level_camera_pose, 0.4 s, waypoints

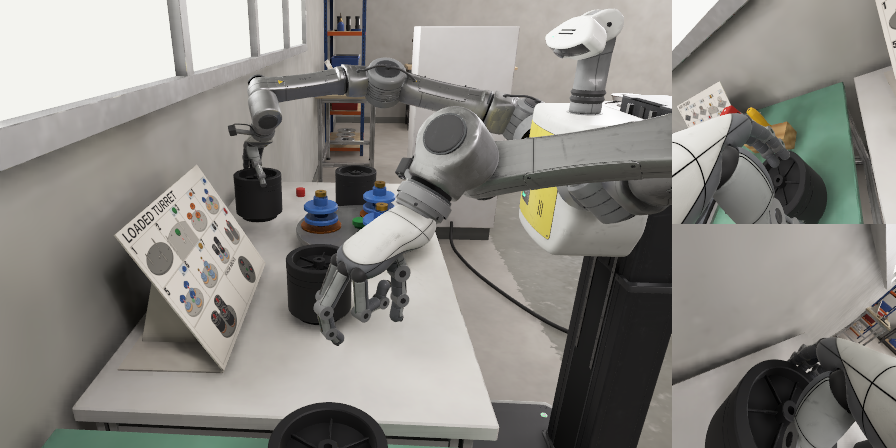R -234 398 1331, -1 100 2, -36 -2 93, 104, tips 7 -21 128, 25 123 129, 6 123 130, -12 123 126. L 35 333 507, 0 100 0, 88 0 48, 71, tips 12 -8 134, 26 -94 135, 7 -94 136, -11 -44 71. Base. Camera 568, 0 38 93, 100 0 0
R442599583499600502464498593104t500500500i500500500m500500500r500500500 L509583377500600500588500548071t500500500i500500500m500500500r500500500 B500500500

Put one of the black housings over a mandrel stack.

R454580578499600502449498586103t500535508i496478506m500488502r502493502 Lr500500499
